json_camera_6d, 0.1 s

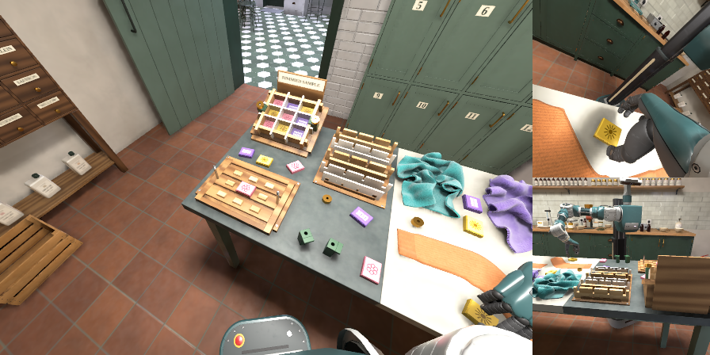R 482 290 414, -1 65 76, -75 50 -44, 64, tips 15 7 124, 24 86 126, 7 86 125, -10 40 66, -21 39 60. Base. Camera 553, 0 -63 -78
{"arm": {"position": [0.482, 0.290, 0.414], "rotation": [0.664, 0.572, -0.482, -0.748, 0.498, -0.439], "gripper": 0.064, "thumb": [0.015, 0.007, 0.124], "index": [0.024, 0.086, 0.126], "middle": [0.007, 0.086, 0.125], "ring": [-0.010, 0.040, 0.066], "little": [-0.021, 0.039, 0.060]}, "base": [0.000, 0.000, 0.000]}

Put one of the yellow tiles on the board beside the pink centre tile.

{"arm": {"position": [0.484, 0.296, 0.422], "rotation": [0.661, 0.574, -0.483, -0.751, 0.496, -0.437], "gripper": 0.054, "thumb": [0.015, 0.013, 0.124], "index": [0.024, 0.081, 0.125], "middle": [0.007, 0.081, 0.125], "ring": [-0.010, 0.040, 0.066], "little": [-0.021, 0.039, 0.059]}, "base": [0.000, 0.000, 0.000]}
